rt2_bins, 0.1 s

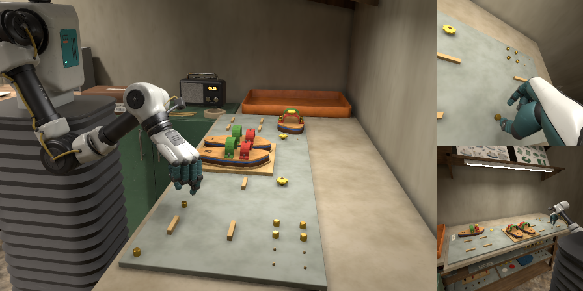R 505 -293 64, 0 0 -100, 90 -44 -1, 15, tips 15 26 124, 15 68 125, 6 44 74, -10 40 66, -21 39 59. Base. Camera 721 -1027 429, -17 93 -33, 98 18 -1

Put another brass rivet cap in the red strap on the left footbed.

0 127 127 126 128 128 129 217 128 128 128 128 128 128 128 128 128 128 128 128 128 128 128 128 128 128
